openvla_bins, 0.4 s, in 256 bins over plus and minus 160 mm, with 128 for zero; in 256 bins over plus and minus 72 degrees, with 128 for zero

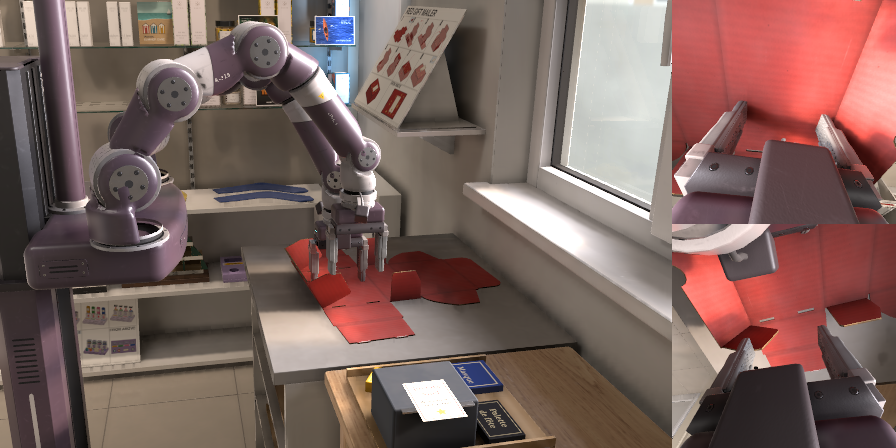R 39 81 1383, -2 95 30, 97 -5 23, 85. L 4 113 1523, -1 95 31, -97 6 -22, 93. Base. Camera 598, 1 -95 -31

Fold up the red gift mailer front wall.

136 121 128 129 128 124 232 128 128 128 128 128 128 255 128 128 128
